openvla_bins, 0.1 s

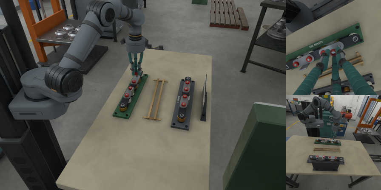R -39 -129 1180, 0 79 61, -6 -61 79, 21. Base. Camera 1581, -1 -78 -62

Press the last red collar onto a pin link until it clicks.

128 126 133 128 128 128 24 128 128 128
